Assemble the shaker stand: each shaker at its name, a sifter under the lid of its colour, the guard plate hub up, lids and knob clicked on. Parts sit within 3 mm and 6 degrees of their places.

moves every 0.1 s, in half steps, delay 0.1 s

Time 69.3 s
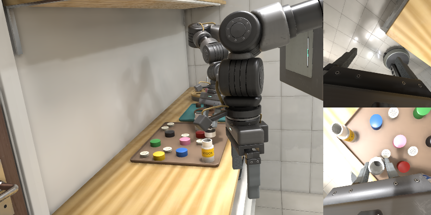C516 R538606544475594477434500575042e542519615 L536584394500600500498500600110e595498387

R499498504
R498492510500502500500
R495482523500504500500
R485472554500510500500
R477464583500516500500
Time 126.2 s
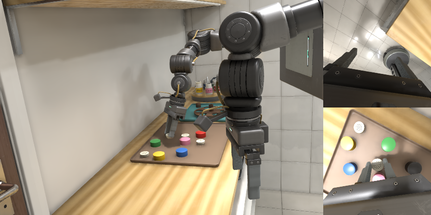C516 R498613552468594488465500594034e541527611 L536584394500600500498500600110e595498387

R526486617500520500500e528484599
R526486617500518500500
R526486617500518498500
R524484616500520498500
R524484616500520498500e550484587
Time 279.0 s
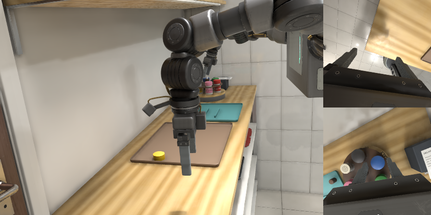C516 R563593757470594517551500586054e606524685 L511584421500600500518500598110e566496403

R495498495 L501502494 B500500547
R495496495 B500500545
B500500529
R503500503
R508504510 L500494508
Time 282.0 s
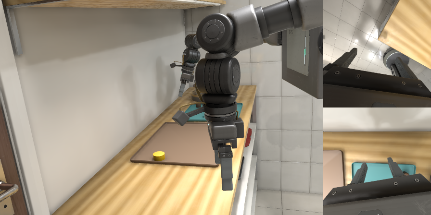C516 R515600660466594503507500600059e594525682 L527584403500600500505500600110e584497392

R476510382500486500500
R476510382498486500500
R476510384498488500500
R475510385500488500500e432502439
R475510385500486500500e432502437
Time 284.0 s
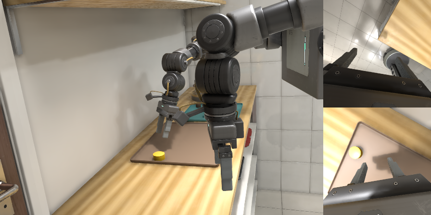C516 R489611540469594487461500592059e544532599 L527584403500600500505500600110e584497392

R483514422500490502500
R490518446
R494522474
R498522491
R498516500
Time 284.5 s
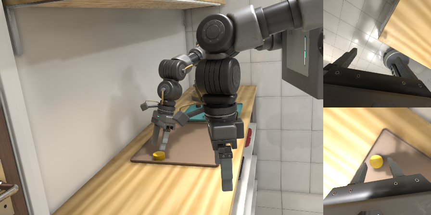C516 R486615522470594485455500589059e547535577 L527584403500600500505500600110e584497392

R500510502500498500500
R500506500
hold
hold
hold
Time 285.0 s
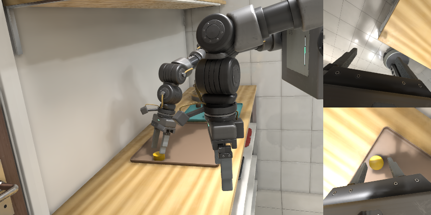C516 R486618522470594484454500589059e547537576 L527584403500600500505500600110e584497392

hold
R500504498
R501510494
R503518495
R501524496
R500524500
R500518500
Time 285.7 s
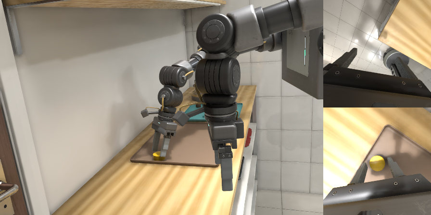C516 R486621521470594484454500589059e548539574 L527584403500600500505500600110e584497392

R500510500
R500506500
hold
hold
R502498500500500500460
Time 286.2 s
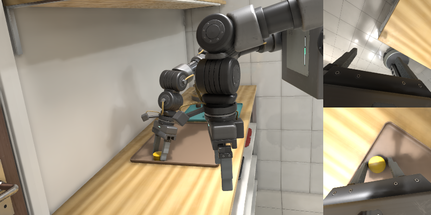C516 R486624521470594484454500589059e548541573 L527584403500600500505500600110e584497392

R502498500500500500460
R500500500500500500460
R500500500500500500460
R500500500500500500490
R500500500500500500490
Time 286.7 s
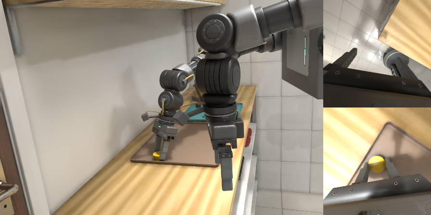C516 R486624521470594484454500589044e548541573 L527584403500600500505500600110e584497392

R500500502500500500490
hold
hold
R500500500
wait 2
R501482502
R503466507
R505458522500504500500
R513466542500508500500e486472562
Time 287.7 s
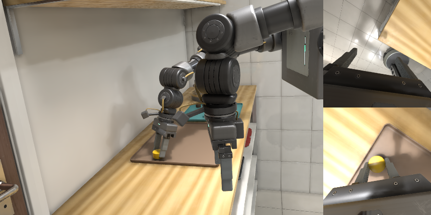C516 R486621522470594485454500589044e547539575 L527584403500600500505500600110e584497392

R520472572498512500500
R527480597498514500500
R530486610500516500500
R531486614500516498500
R534488611500516498500e509488611
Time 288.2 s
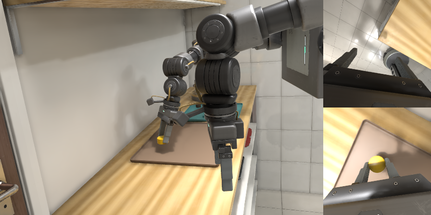C516 R491614541467594487464500593044e544535600 L527584403500600500505500600110e584496392

R534488611500518498500
R533486612500518498500
R531486614500518498500
R533488614500518500500
R533488612500516500500e538486595
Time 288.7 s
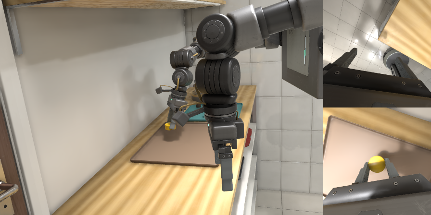C516 R500610569467594492479500598044e549533627 L527584403500600500505500600110e584496392

R532486610500516500500e541474590
R532484612500518498500e544464586
R532486608500518498500e547474581
R533486612500518498500e555486582
R533488612500516500500e559488581
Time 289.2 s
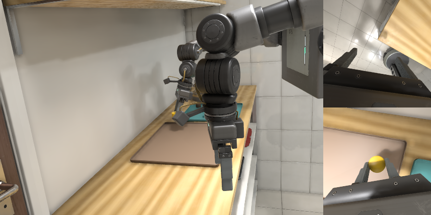C516 R508607598466594498494500600044e560527651 L527584403500600500505500600110e584496392

R532486612500516500500e564490577
R532486610500516500500e566494571
R534484611500518498500e571494566
R532484610500518500500e570490559
R532486612500518500500
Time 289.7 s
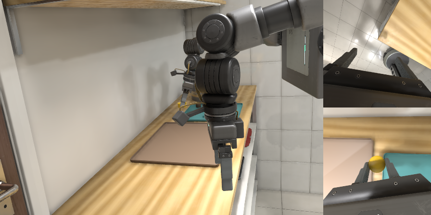C516 R516603626466594502509501600044e577525670 L527584403500600500505500600110e584496392

R532486612500516500500
R534486611500516500500
R534486611502518500500
R532486610502518500500
R532484610500518500500
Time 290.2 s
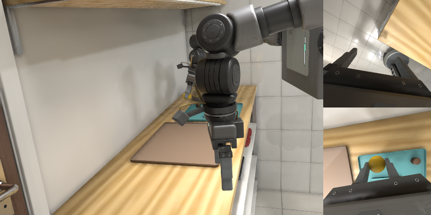C516 R525599655466594508524501597044e597524683 L527584403500600500505500600110e584497392

R532486610500518500500e564496525
R533486612500518500500e559492520
R532486610500516500500
R534486609502516499500
R534484611502518499500
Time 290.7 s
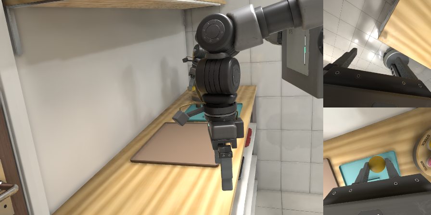C516 R533596683468594512538501592044e613524689 L527584403500600500505500600110e584496392

R532484610502518500500
R532486612500518500500
R532486610500516500500
R533486606502516500500
R530486599502516500500
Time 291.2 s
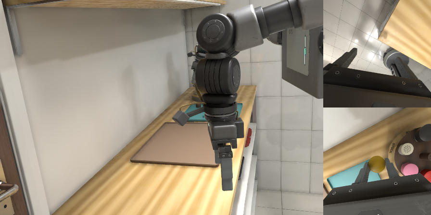C516 R542592712471594517552501585044e621524691 L527584403500600500505500600110e584496392

R527488588502516500500
R518498566502512500500
R511510542
R504518519
R502520509500502500500
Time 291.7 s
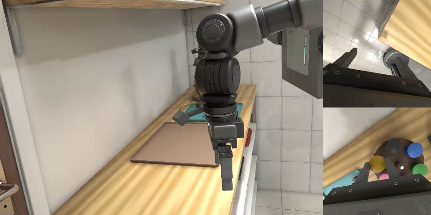C516 R548591732472594520561501579044e621524691 L527584403500600500505500600110e584496392

R500516502
R500510500
R500506498
R500504500
R500502500
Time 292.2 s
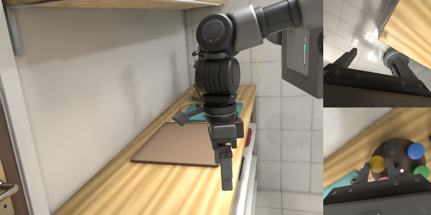C516 R548595733473594521562501579044e621525691 L527584403500600500505500600110e584496392

hold
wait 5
R500500498
R502502499
R502504499
R500508498
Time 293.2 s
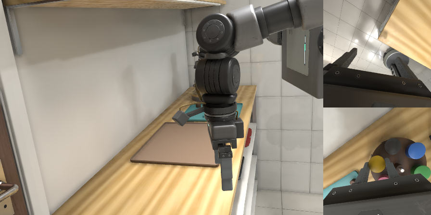C516 R549595733473594521562501579044e621525691 L527584403500600500505500600110e584496392

R500510500
R500512500
R500510500
R500510498
R500512500
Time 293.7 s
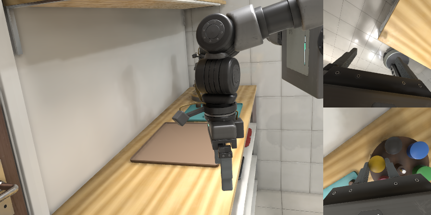C516 R548598733473594521562501579044e621526691 L527584403500600500505500600110e584496392

R500516500
R500518502
R501520502
hold
hold
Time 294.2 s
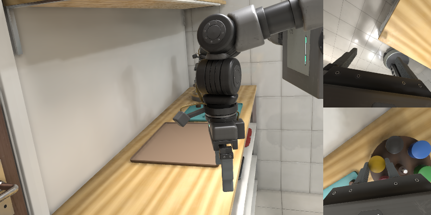C516 R549599732472594521562501579044e621526691 L527584402500600500505500600110e584496392

hold
hold
hold
R500508500
R500514500
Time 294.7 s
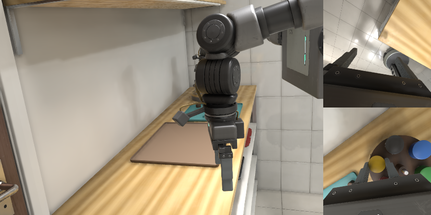C516 R548600733472594521562501579044e621527691 L527584403500600500505500600110e584496392

R502516500
R502518500
hold
hold
hold
R502508500
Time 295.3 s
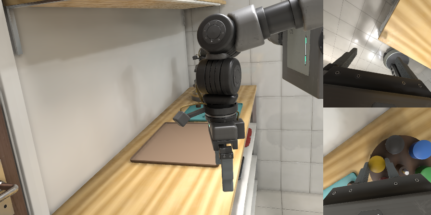C516 R548601732471593522562500579044e622527691 L527584402500600500505500600110e584496392

R502500500
R502496500
R502494500
hold
R500494498
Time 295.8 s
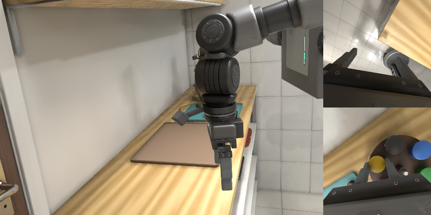C516 R548600733473594521562501579044e621527691 L527584403500600500505500600110e584496392

hold
hold
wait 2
R500502500
R500506500
hold
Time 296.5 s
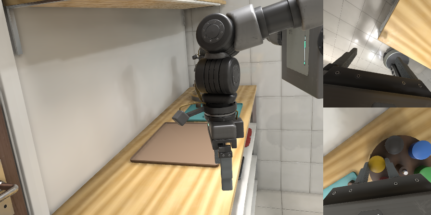C516 R548600733473594521562501579044e621527691 L527584403500600500505500600110e584496392

R500502500500500500510
hold
hold
R500502500
hold
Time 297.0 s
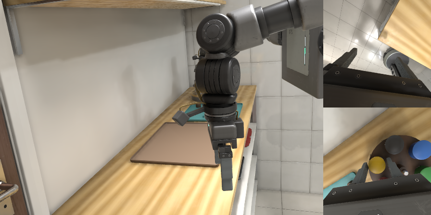C516 R548601733473594521562501579054e621527691 L527584403500600500505500600110e584496392

hold
R500480498e500488500 Le500500500
R501462496500498500490
R497452485500496500500
R497458470500494498500
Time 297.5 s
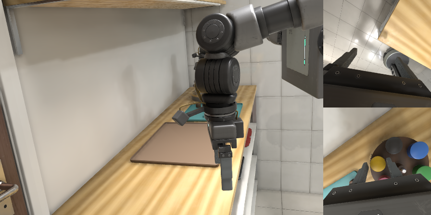C516 R548596732472594520561501579046e621525691 L527584403500600500505500600110e584496392

R490474444500488500500
R487492423500482500500
R485518412500480500500
R485536412500480500500
R486552410500480500500
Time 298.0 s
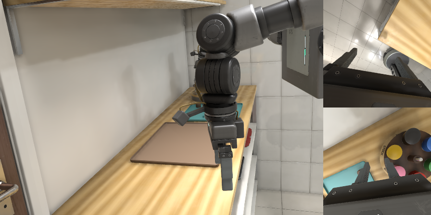C516 R545593715470594517550500586044e625525692 L527584403500600500505500600110e584496392

R485562406498480500500
R483566404498480500500
R484564408498480500500
R488558427500482500500
R493550451500488500500e484506498
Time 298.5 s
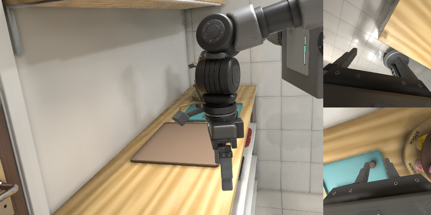C516 R541609692468594512534500594044e622528691 L527584403500600500505500600110e584496392

R498538475e488500499
R500528490498498501500
R500516498
R502510500
R500504500
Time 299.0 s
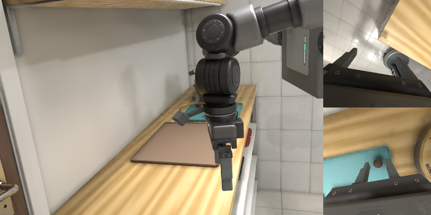C516 R541617687467594510531500595044e620529691 L527584403500600500505500600110e584496392

hold
hold
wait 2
R500506500
R500512500
R502522500
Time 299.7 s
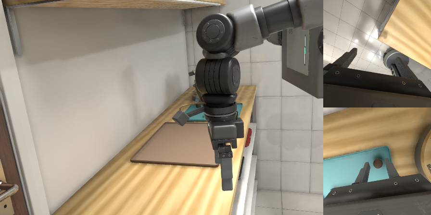C516 R541618687467594510531501595044e620529691 L527584403500600500505500600110e584496392

R502526500
R502524500
R500516500
R500510500
R500506500
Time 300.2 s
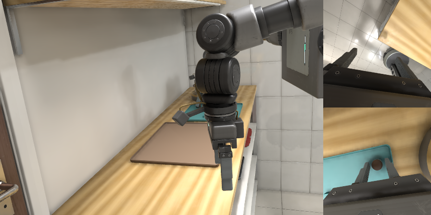C516 R541623687467594510531500595044e618531690 L527584403500600500505500600110e584496392

hold
hold
R500500500500500500460
R500500500500500500460
R500500500500500500460
R500500500500500500467
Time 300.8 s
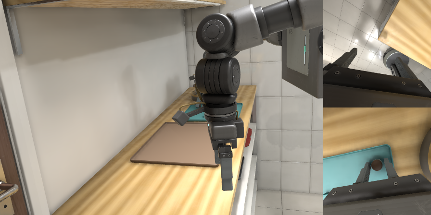C516 R541624687467594510531500595033e618531690 L527584403500600500505500600110e584496392

hold
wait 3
R501478502
R503456507
R506436528500496500500
R511430552500490500500
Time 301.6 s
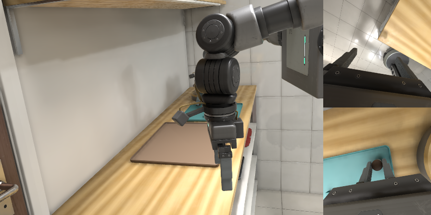C516 R541620688467594510531501595029e620530691 L527584403500600500505500600110e584496392

R515426575500486498500
R519428587500486498500
R520428593500484500500
R520430593500484500500
R517434588500486500500
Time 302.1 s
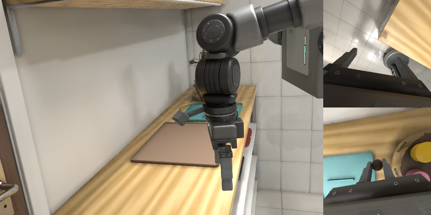C516 R545601707466594506519501598029e627526692 L527584403500600500505500600110e584496392

R519440587502486500500
R526456582502486499500
R535468580502486499500
R549474573502486499500
R556476566502484500500
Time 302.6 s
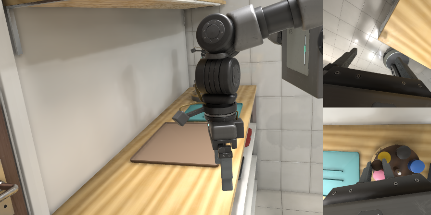C516 R551588728466594501506501600029e624523691 L527584403500600500505500600110e584496392

R552486551500488500500
R539500536500492498500e477486495
R520512521e486492497
R508518510502498499500e500500498
R501518504
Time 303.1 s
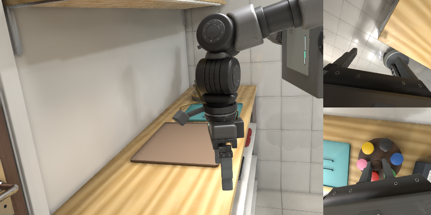C516 R562585740466594498497501600029e619520690 L527584403500600500505500600110e584496392

R501512502
R502508500
hold
hold
R498500500
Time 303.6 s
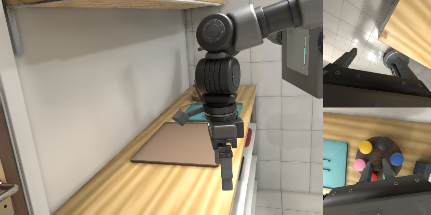C516 R563589740466594499496500600029e620521691 L527584403500600500505500600110e584496392

hold
R500500500
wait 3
R500502500
R500504498
R500506498
R500506500
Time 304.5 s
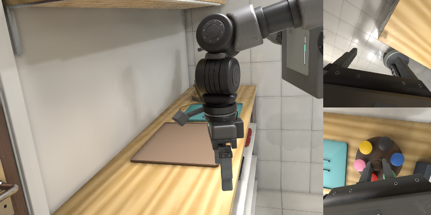C516 R563589740466594499497500600029e620522691 L527584403500600500505500600110e584496392

R500508500
R500512500
R502514500
R502514500
R502512500
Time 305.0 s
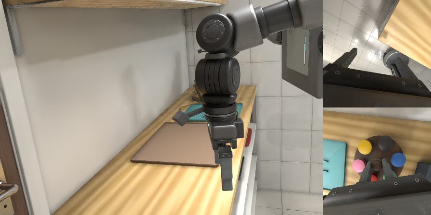C516 R563592740466594499496500600029e620523691 L527584403500600500505500600110e584496392

R500508500
hold
hold
hold
R500510500
R500516500
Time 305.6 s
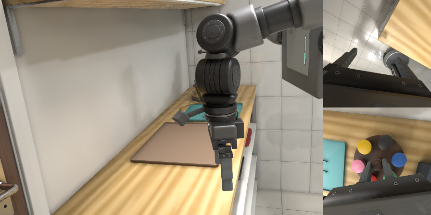C516 R563593740466594499497500600029e621523691 L527584403500600500505500600110e584496392

R502520500
R502522500
R502520500
hold
hold
